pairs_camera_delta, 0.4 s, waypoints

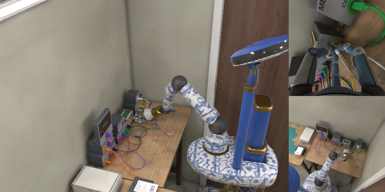R -58 159 2195, -81 28 51, 44 87 23, 12, tips 0 -13 145, 14 4 146, -15 3 145. Base. Camera 2189, -4 -84 -54

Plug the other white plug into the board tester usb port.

position x=+1 y=+1 z=-1 rotation rx=+0.1 ry=+1.3 rz=+0.8 grip=+4 thumb thumb_x=+0 thumb_y=-2 thumb_z=+0 index index_x=+2 index_y=+1 index_z=+0 middle middle_x=-2 middle_y=+2 middle_z=+0 | base forward=+0 left=+0 turn_left=+0.0
